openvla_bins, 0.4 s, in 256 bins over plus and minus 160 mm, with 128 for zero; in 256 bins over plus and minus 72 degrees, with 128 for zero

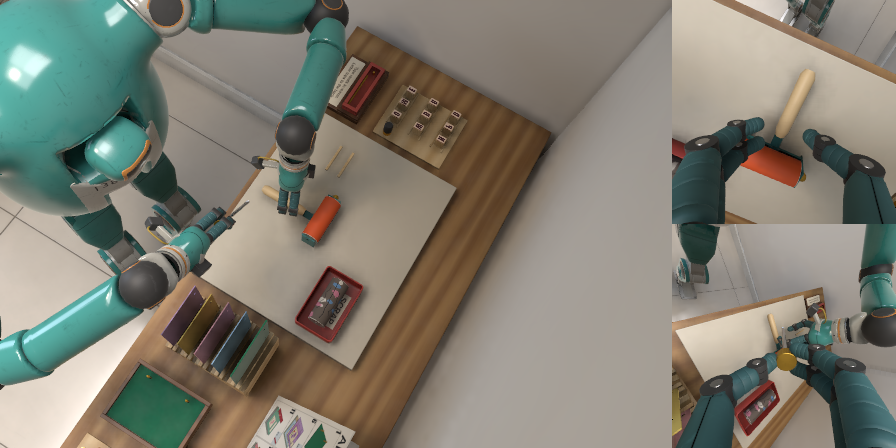R -212 6 1201, 33 -37 87, 56 -66 -49, 10, tips 0 -14 144, 12 14 146, -12 13 146. L -93 -61 1411, -8 42 90, 18 -89 43, 41, tips 0 29 145, 12 -29 147, -12 -29 147. Base. Camera 1412, 7 -32 -94

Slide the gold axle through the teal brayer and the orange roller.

128 128 128 128 128 128 0 128 128 128 128 128 128 128 128 128 117 123 131 131 145 149 77 128 129 128 128 129 128 128 129 128 128 128 128
